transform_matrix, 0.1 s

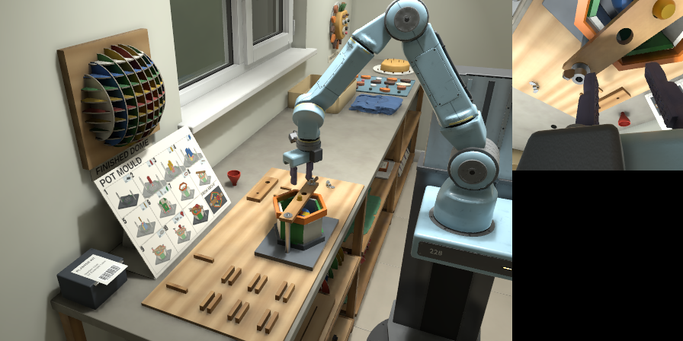R 134 -422 182, 0 1 -100, 87 -49 0, 46. Base. Camera 1232 -65 784, -80 -38 -45, -42 91 -2
matrix: 0.492 0.871 -0.002 0.134 0.871 -0.492 0.005 -0.422 0.004 -0.004 -1.000 0.182; gripper: 0.046
base: 0.000 0.000 0.000

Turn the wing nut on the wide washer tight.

matrix: 0.507 0.862 -0.002 0.136 0.862 -0.507 0.005 -0.422 0.004 -0.004 -1.000 0.174
